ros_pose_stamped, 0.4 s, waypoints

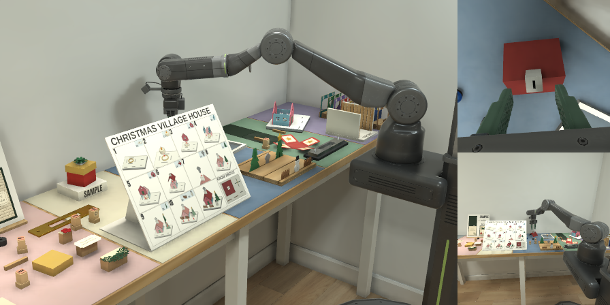R 746 330 957, 0 0 -100, 64 -76 0, 49. Base. Camera -585 1718 1580, 58 -74 -34, -78 -62 2
pose: {position: {x: 0.7457, y: 0.3296, z: 0.9575}, orientation: {x: 0.939, y: 0.343, z: 0.001, w: 0.002}}
gripper: {position: 0.0485}
base: {forward: 0.0000, left: 0.0000, turn_left: 0.000}

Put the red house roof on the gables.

pose: {position: {x: 0.7457, y: 0.3296, z: 0.9435}, orientation: {x: 0.939, y: 0.343, z: 0.001, w: 0.002}}
base: {forward: 0.0001, left: 0.0005, turn_left: 0.000}
